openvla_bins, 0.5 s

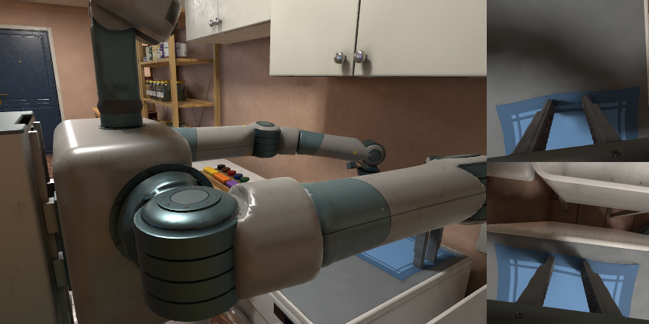R 499 269 859, 0 96 27, -88 13 -46, 47. L 396 219 1042, 0 96 27, 88 -13 47, 49. Base. Camera 505, 0 -96 -27

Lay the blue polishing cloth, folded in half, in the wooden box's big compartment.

128 129 128 128 128 128 85 128 128 128 129 128 128 85 128 128 128
